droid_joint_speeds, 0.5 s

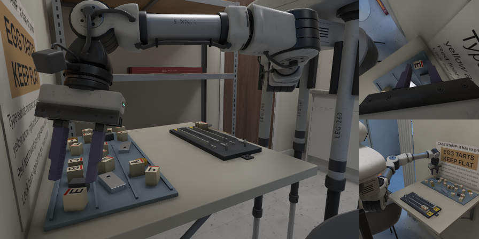R joints -46 103 96 66 94 81 -90, 917 191 62, 25 24 -94, 91 -38 14, 38. Torso joints 588. Base. Camera 913 515 194, -45 -87 -20, -88 47 -2

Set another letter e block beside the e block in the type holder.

[0.00, -0.01, 0.01, 0.00, 0.01, -0.01, 0.00, 0.65, 0.000, 0.000, 0.000, 0.000]
